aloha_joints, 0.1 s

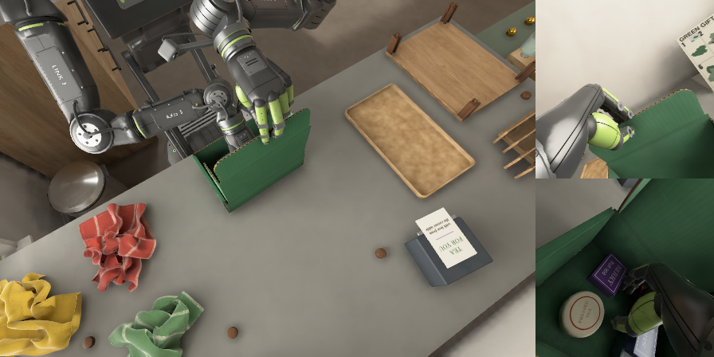R joints 44 14 -72 96 8 -88 63, 474 -5 19, 3 -13 -99, 100 8 2, 43, tips 16 19 124, 24 76 126, 6 78 125, -10 40 66, -21 39 59. L joints 64 15 -59 109 8 -93 63, 565 6 298, 47 -6 -88, -88 -1 -47, 0, tips 15 -36 124, 26 -49 125, 6 -49 124, -10 -40 60, -21 -41 54. Torso joints 410. Base. Camera 807 -129 741, -36 17 -92, 56 83 -6
[1.126, 0.267, -1.028, 1.895, 0.147, -1.621, 1.106, 0.00, 0.015, -0.036, 0.124, 0.026, -0.049, 0.125, 0.006, -0.049, 0.124, -0.010, -0.040, 0.060, -0.021, -0.041, 0.054, 0.770, 0.240, -1.256, 1.681, 0.145, -1.535, 1.101, 0.45, 0.016, 0.019, 0.124, 0.024, 0.076, 0.126, 0.006, 0.078, 0.125, -0.010, 0.040, 0.066, -0.021, 0.039, 0.059, 0.410, 0.000, 0.000, 0.000]

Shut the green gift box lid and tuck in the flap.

[1.065, 0.308, -1.111, 2.010, -0.052, -1.595, 1.172, 0.00, 0.020, -0.068, 0.108, 0.018, -0.034, 0.118, 0.005, -0.036, 0.116, -0.010, -0.041, 0.058, -0.021, -0.041, 0.052, 0.762, 0.237, -1.263, 1.651, 0.163, -1.528, 1.090, 0.52, 0.015, 0.015, 0.124, 0.025, 0.081, 0.126, 0.006, 0.078, 0.125, -0.010, 0.040, 0.066, -0.021, 0.040, 0.059, 0.409, 0.000, 0.000, 0.000]
